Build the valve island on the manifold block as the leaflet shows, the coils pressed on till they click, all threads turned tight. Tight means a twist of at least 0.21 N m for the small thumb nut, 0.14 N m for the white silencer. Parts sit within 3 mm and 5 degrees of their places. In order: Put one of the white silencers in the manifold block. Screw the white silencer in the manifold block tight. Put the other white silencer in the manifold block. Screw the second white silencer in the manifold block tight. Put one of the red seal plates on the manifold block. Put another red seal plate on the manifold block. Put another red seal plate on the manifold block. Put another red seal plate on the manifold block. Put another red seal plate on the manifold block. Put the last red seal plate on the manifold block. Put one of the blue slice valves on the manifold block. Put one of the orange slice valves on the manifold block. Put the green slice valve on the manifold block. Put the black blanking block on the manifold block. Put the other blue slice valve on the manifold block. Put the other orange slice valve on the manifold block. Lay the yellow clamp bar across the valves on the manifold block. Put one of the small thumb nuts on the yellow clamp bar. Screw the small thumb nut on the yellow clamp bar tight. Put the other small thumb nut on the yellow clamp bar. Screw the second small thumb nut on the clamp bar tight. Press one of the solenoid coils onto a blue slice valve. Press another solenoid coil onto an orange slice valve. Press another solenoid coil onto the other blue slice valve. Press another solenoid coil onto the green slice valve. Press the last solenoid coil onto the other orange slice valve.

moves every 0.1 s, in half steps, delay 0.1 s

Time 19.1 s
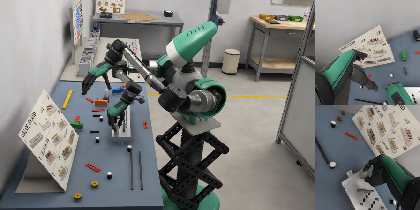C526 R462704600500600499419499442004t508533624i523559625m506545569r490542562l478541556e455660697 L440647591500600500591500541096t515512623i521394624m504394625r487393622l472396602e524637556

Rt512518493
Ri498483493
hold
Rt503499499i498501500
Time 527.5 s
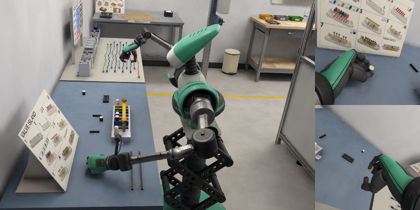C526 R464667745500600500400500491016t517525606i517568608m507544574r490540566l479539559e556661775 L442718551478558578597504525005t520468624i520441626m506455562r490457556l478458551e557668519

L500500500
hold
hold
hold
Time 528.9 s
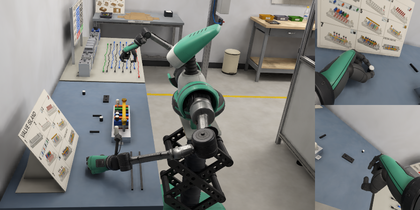C526 R464667745500600500400500491016t517525606i517568608m507544574r490540566l479539559e556661775 L442718551478559578597503525011t520472625i520438626m506455562r490457556l478458551e557668519

Lt496509500i497489500m500500507r500502506l501502507
Lt496505500i496493500m500500506r500501504
Lm500500506r500501507l501502507
Ll500501506
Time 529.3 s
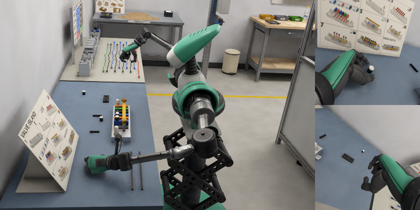C526 R464667745500600500400500491016t517525606i517568608m507544574r490540566l479539559e556661775 L442718551478559578597503525025t516481625i516426626m506456570r490459561l479461557e558668519

L500500500500500500500r500501503l500500506
Li499500499m500500501r500500501
Ll500499502
L501494496
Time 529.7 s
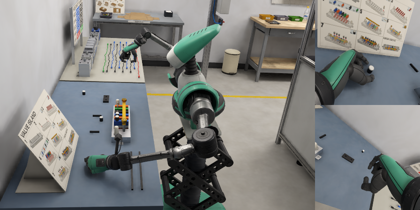C526 R464667745500600500400500491016t517525606i517568608m507544574r490540566l479539559e556661775 L443718551477559578597504525026t516481625i515426626m506456574r490460566l479462563e558667519

L502486489l499499500
L504480484
L505478486l500499498
L505478488l501500498
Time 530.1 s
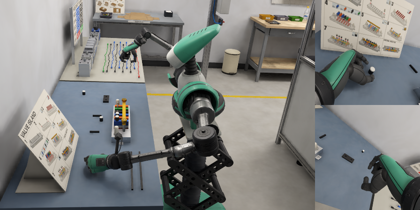C526 R464667745500600500400500491016t517525606i517568608m507544574r490540566l479539559e556661775 L443715548477559578597504525026t516481625i515425625m506456574r490459566l478461563e558665519

L504480487
L505480486l500500499
L504482487497500500500l500500498
L503486497486500495500
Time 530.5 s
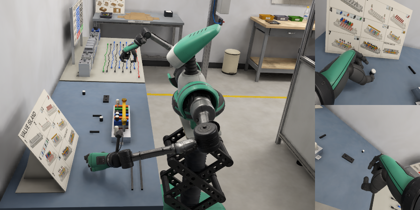C526 R464667745500600500400500491016t517525606i517568608m507544574r490540566l479539559e556661775 L444710545477559578597504525026t516481625i515425625m506456574r490460566l479460561e559661519

L499490507473500491500
L496492513467500489500
L496492513464500489500
L496492513464498489500e490464502
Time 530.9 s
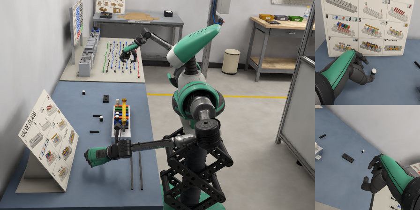C526 R464667745500600500400500491016t517525606i517568608m507544574r490540566l479539559e556661775 L444709546482574565597502525026t516481625i515425625m506456574r490460566l479461559e559656519

L495492512464498489500e478440507
L496492513464500489500
L495494514464500489500
L495492514466500490500
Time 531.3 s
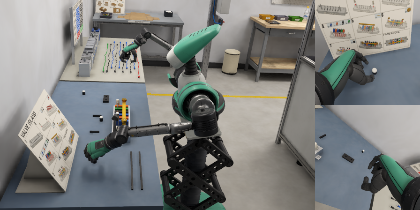C526 R464667745500600500400500491016t517525606i517568608m507544574r490540566l479539559e556661775 L443709548488590543597501525026t516481625i515425625m506456574r490460566l479461559e555645521

L495494514467500489500
L496494513465498487500
L496496513464498489500
L498496514464500489500e452438556
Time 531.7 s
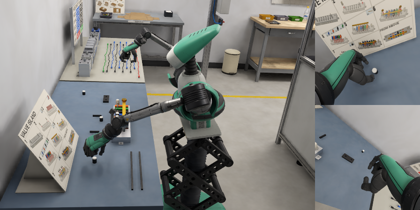C526 R464667745500600500400500491016t517525606i517568608m507544574r490540566l479539559e556661776 L443708550495598519597500525026t516481625i515425625m506456574r490460566l479461559e544623530

L496496513467500489500e464466537
L496496507478500494500
hold
L501500499
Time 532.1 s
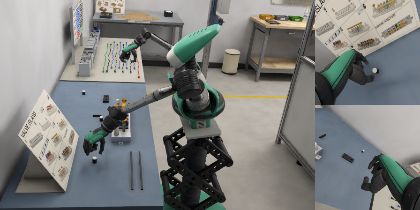C526 R464667745500600500400500491016t517525606i517568608m507544574r490540566l479539559e556661775 L442708551501600499597500525026t516481625i515425625m506456574r490460566l479461559e536614539

hold
L500496500
L500480500e514508488
L500458500e526512480
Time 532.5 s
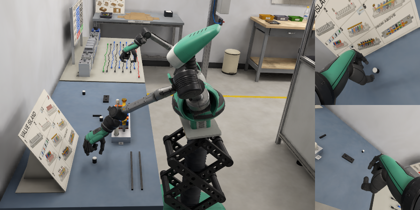C526 R464667745500600500400500491016t517525606i517568608m507544574r490540566l479539559e556661775 L442707551501600499597500525026t516481625i515425625m506456574r490460566l479461559e536614539

L501430501e535504486
L500410500e534492496
L501408501
L501418501
